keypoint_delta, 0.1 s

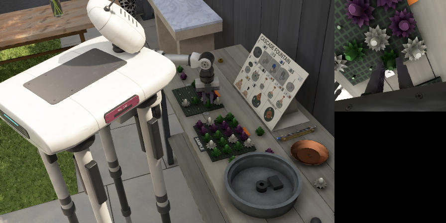R 88 1093 1509, 0 100 0, 100 0 0, 23. Base. Camera 1959, -6 60 80, 99 10 0

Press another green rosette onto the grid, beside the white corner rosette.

R500501500486499500517499500 B500500500
